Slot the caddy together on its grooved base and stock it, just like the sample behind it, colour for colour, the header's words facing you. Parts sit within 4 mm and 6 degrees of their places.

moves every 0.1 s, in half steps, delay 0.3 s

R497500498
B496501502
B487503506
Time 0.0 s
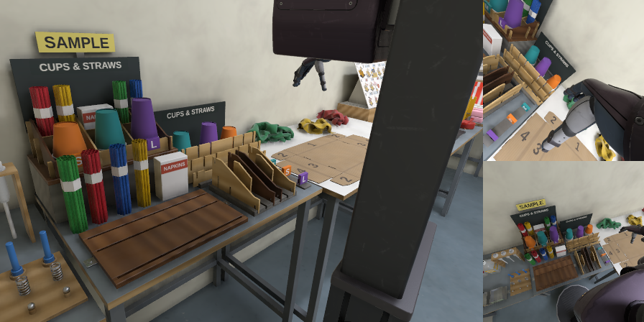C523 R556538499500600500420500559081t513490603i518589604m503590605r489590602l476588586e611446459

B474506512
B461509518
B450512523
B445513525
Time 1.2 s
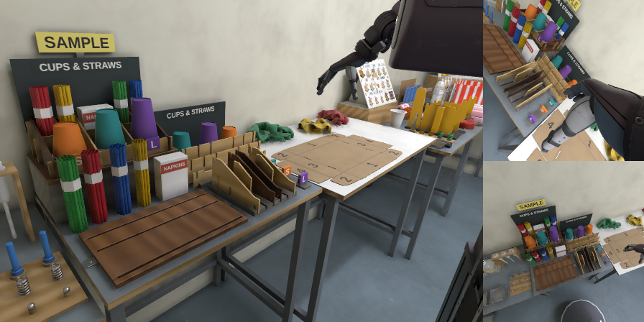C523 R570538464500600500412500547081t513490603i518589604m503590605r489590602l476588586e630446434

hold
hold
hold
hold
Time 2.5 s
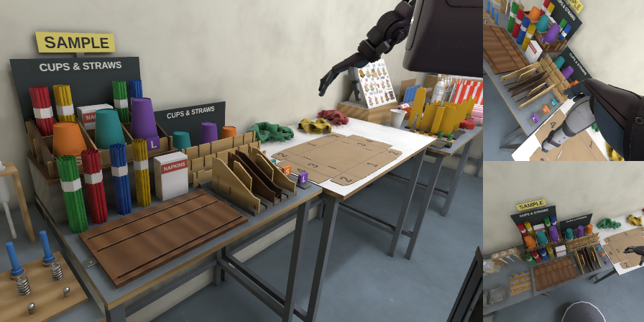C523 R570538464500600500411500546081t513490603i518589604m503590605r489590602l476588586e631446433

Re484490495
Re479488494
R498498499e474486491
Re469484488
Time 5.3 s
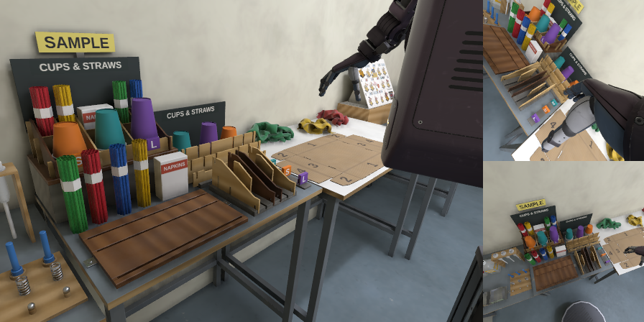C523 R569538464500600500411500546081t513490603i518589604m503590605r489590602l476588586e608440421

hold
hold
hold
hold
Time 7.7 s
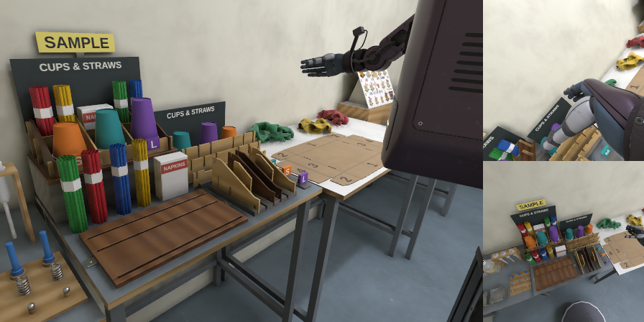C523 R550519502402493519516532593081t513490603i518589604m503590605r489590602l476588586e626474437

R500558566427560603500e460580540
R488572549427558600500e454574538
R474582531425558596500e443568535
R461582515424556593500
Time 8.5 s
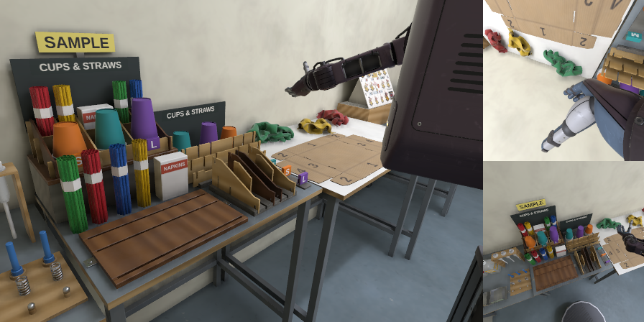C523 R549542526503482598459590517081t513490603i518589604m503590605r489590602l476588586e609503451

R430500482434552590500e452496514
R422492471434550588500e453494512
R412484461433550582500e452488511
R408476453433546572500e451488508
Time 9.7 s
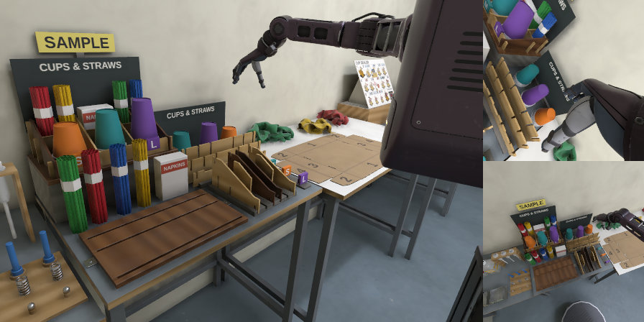C523 R503537506497599510410493544081t513490603i518589604m503590605r489590602l476588586e581499457

R479472481480508513500
R487482488488506509500
hold
hold
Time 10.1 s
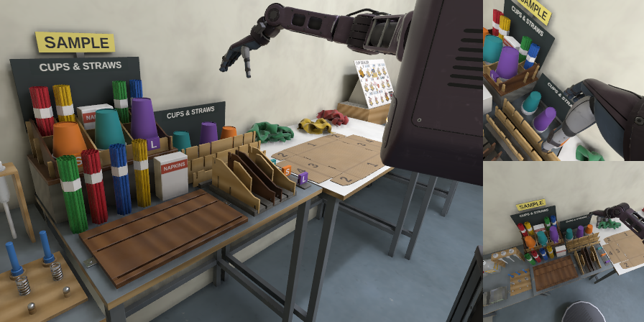C523 R494529500481597488416491554081t513490603i518589604m503590605r489590602l476588586e577498457

hold
hold
hold
R502496494
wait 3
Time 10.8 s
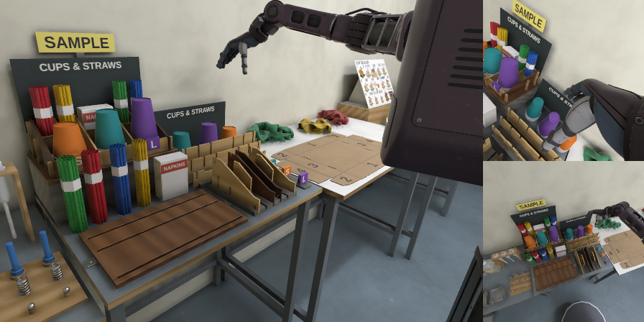C523 R493527499478596485418490556081t513490603i518589604m503590605r489590602l476588586e577498457

hold
R501504496
R501514496e500516500
R501528498e500530500
R501540498e498542499
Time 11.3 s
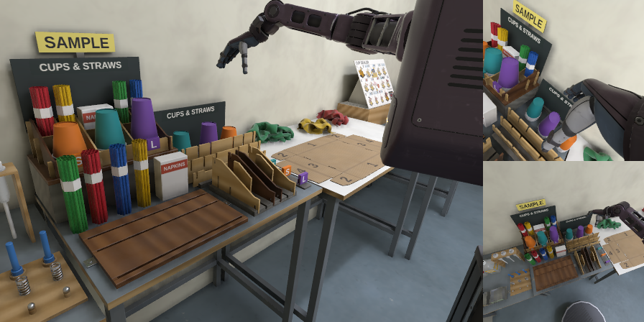C523 R493528498478596485418490556081t513490603i518589604m503590605r489590602l476588586e578498457

R500548497e500546500
R501554496e500552500
R501550496e500550500
R500546497e500548500
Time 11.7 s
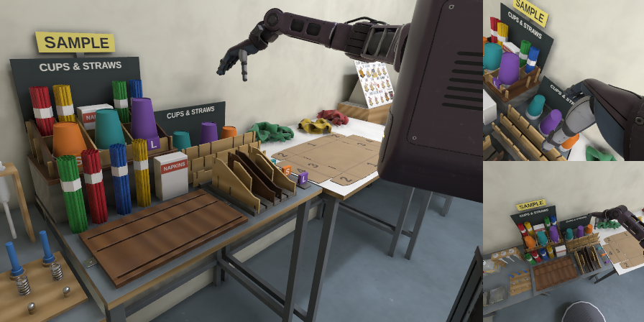C523 R493536499478596485418490556081t513490603i518589604m503590605r489590602l476588586e578506457

R501542498e500544500
R500540497e500542500
R501540496e500542500
R501538496e500542500
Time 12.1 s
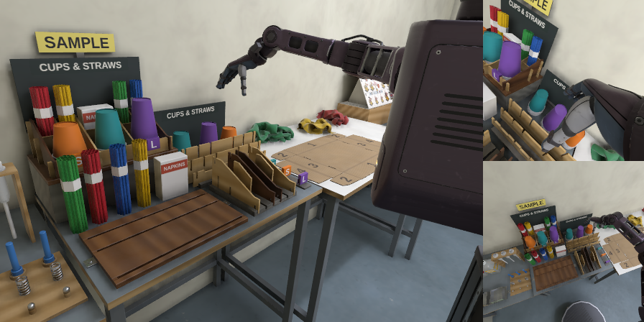C523 R493547499478596485418490556081t513490603i518589604m503590605r489590602l476588586e578516457

R501540498e500542500
R501538498e500542500
R500540497e500542500
R500540497e500542500
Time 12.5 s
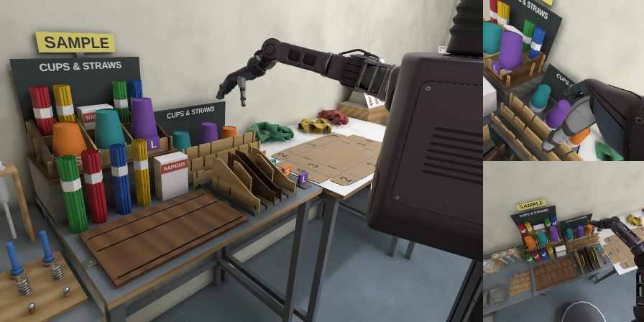C523 R493555499478596485418490556081t513490603i518589604m503590605r489590602l476588586e578524457

R500540497e500542500
R501538496e500542500
R501540496e500544500
R501536498e500542500
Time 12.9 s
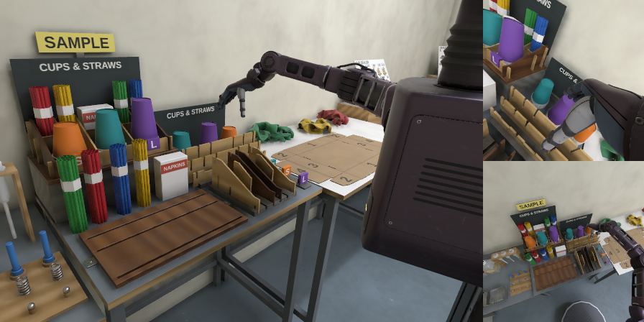C523 R493563499478596485418490556081t513490603i518589604m503590605r489590602l476588586e578533457

R501528498e497538500
R500516497e497526500
hold
hold
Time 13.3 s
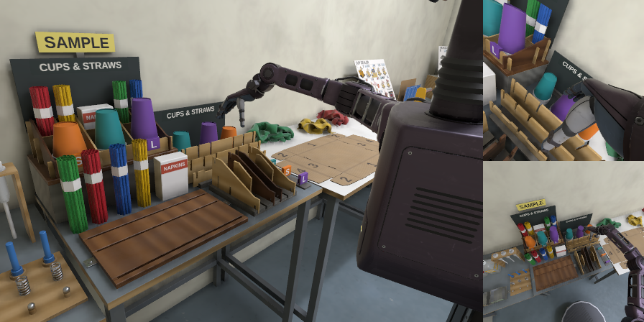C523 R493571499478596485418490556081t513490603i518589604m503590605r489590602l476588586e578541457

hold
hold
R492502517t500504501i500496501m500495500r500495500l500497502
R483506535t500512501i500488501m500488500r500488500l500491504
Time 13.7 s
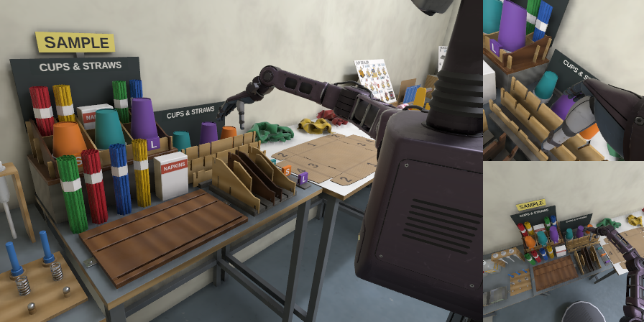C523 R493571498478596485418490556081t513490603i518589604m503590605r489590602l476588586e578542457

R477524537t500512501i500487501m500488500r500488500l500491504
R476546525t500512500i500489500m500488500r500489500l500493503
R478556509t500511500i500489500m500488500r500488500l500488502
R481554498t500512500i500489500m500488500r500488500l501483502
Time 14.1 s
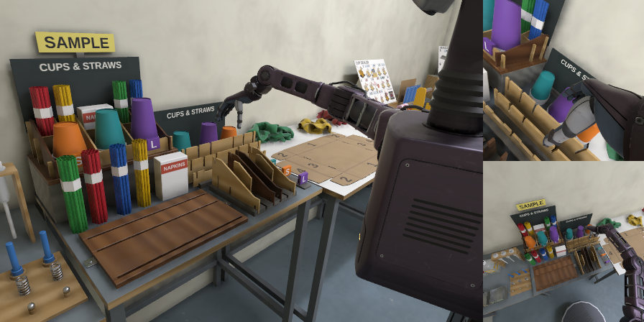C523 R490573504478596485418490556066t513500605i518578606m503579605r490579602l476580589e570543456

R489534494t500512500i500489500m500488500r500488500
R496512495500498500500t500510500i500495500m500495500r500495500l500496500
Rt500503500i500495500m500495500r500495500l500498500
Rt500503500
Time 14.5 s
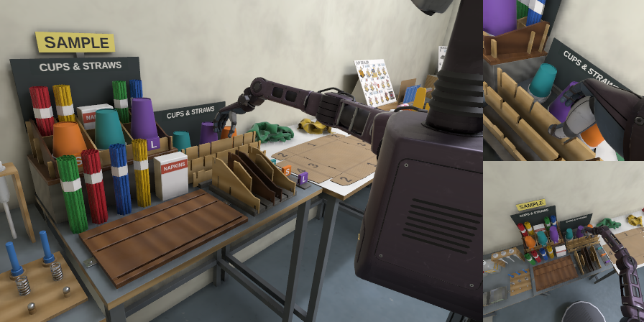C523 R486584505478596485418490556038t513514605i518564606m503564605r490565602l477563592e565547455

Rt500505499i500495499
Rt500501500i500498500
R501500498t500504500i500495500m500495500r500495500l500496500
R501514498503502500500t500504500i500495500m500495500r500495500
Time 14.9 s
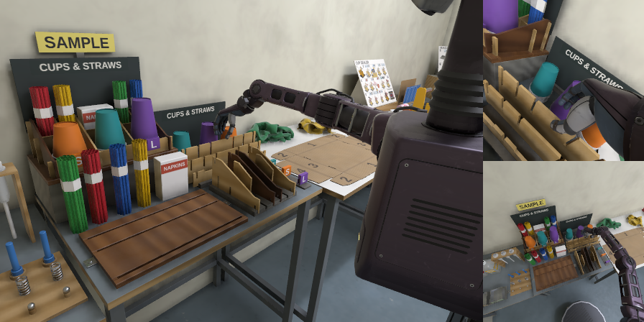C523 R487584505479596484417490555027t513520605i518559605m503560605r490560602l477562592e564547455

R502530497t500505500i500494500m500495500r500494500l500495500
R502536497t500504500i500494500m500495500r500494500l500495500
R501534498t500504500i500495500m500495500r500494500l500494500
R500520497t500504500i500494500m500495500r500494500l500494500
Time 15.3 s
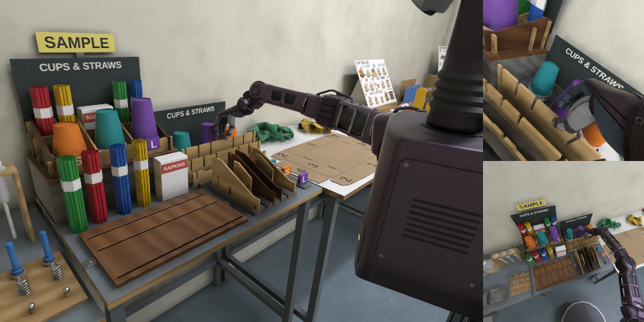C523 R487588505479597486418490556016t513525604i518552606m503554605r490554602l477557592e565549455

Rt500504500i500494500m500494500r500494500l500494500
Rt500505500i500494500m500494500r500494500l500494500
Rt500501500m500494500r500495500l500494500
Rt500503499m500500499r500494500l500493499
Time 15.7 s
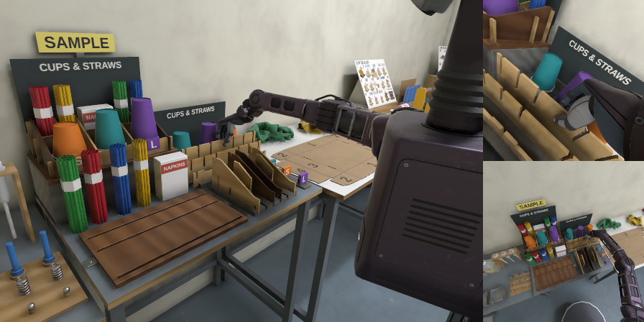C523 R487592505479597486418490556006t513529605i518546606m503548606r489547603l477550592e565551455

Rt500508497i499494497m500500498
Rt501512496i499494497m500500499
R501492496
R501478496i500492497m500499500r500497499l500499500
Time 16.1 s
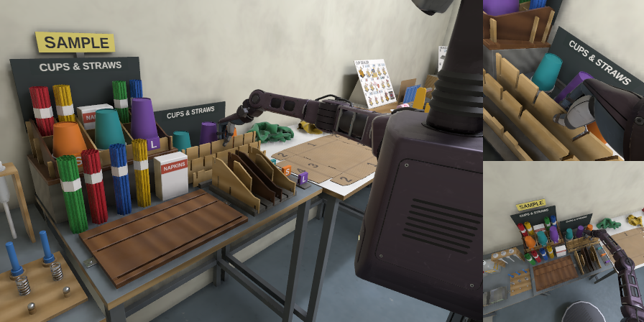C523 R487592505479597486418490556002t513530604i517545606m503544604r489540603l477542591e565551455

R502452497t500509497
R506422495
R511400486e520454507
R517390478e529448505
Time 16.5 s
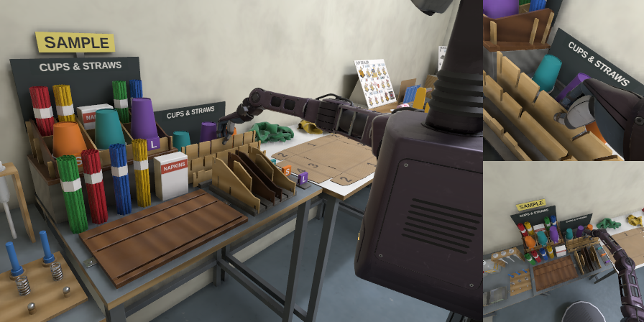C523 R487588505479597486418490556001t513531604i518545606m503544604r489539603l476541591e565549455

R519394462
R515406441
R502422418
R486444402
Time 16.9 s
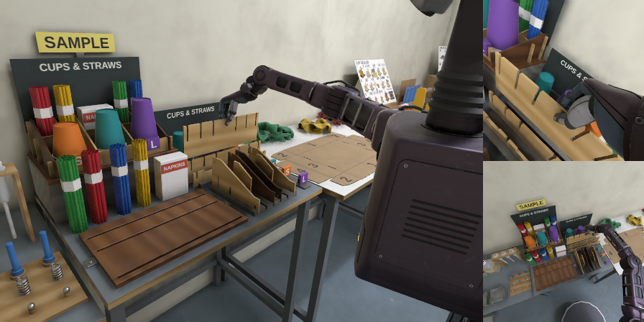C523 R489567502479597486418490556001t513530604i518545606m503544604r489539603l476540591e571540456

R471462393500500500500
R459476391
R454486392
R450492394e468488496
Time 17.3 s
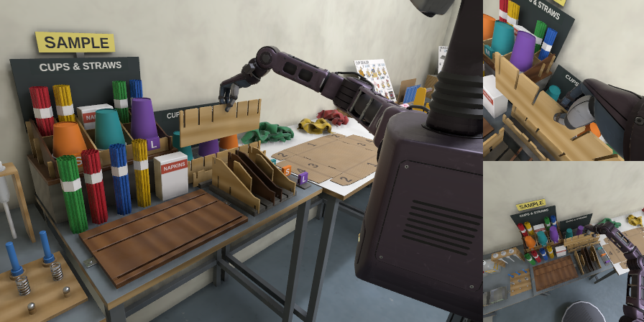C523 R486554481479597486418490556001t513530604i518545606m503544604r489539603l476540591e576536456

R447498395e462486494
R444504395
R442512398
R438516400
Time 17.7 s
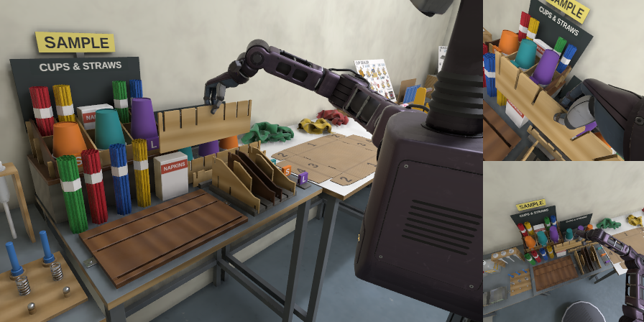C523 R477553462479597486418490556001t513530604i518545606m503544604r489539603l476540591e570534455

R436524406r502497498
R433532409
R436544419e431510472
R437558427e435516470
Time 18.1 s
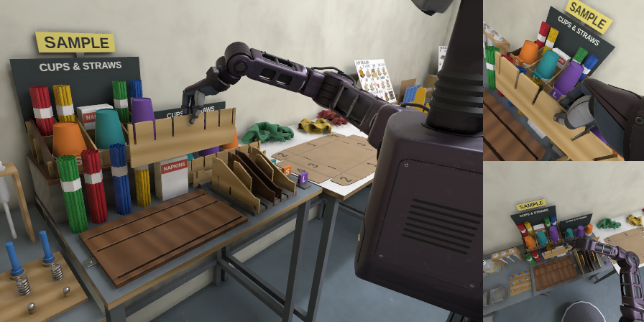C523 R464557442479597486418490556001t513530604i518545606m503544604r489539603l476540591e557534452

R445574443e445530473
R457592457e459540479
R471596473e471546485
R485582486
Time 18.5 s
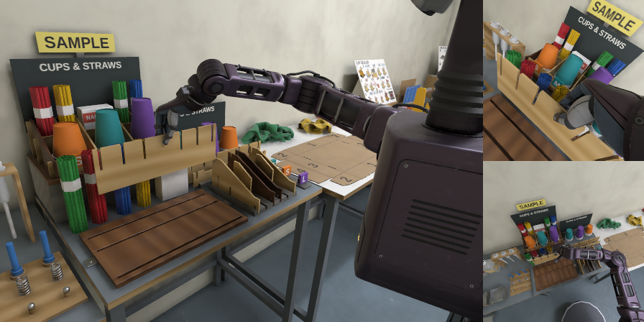C523 R450571427479597486418490556001t513530604i518545606m503544604r490539602l476540591e543537446

R495556494
R501526496
hold
Rr500498499
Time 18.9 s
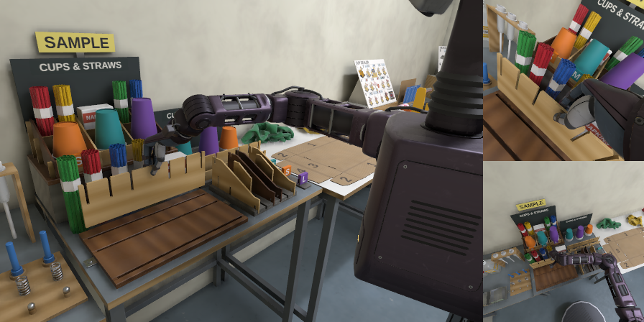C523 R447587425479597486418490556001t513530604i518545606m503544604r490539602l476540591e539546444

hold
hold
hold
R500496500
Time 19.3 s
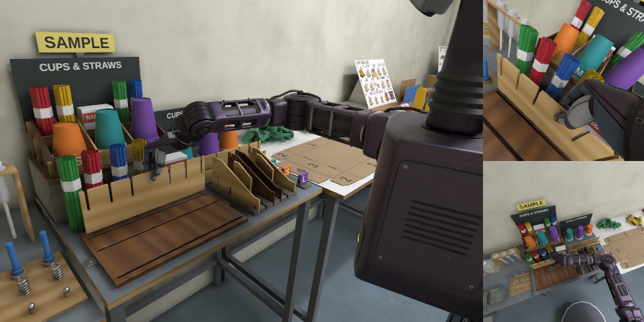C523 R447587424479597486418490556001t513530604i518545606m503544604r490539602l476540591e539546444

hold
hold
hold
R504506495498500499500
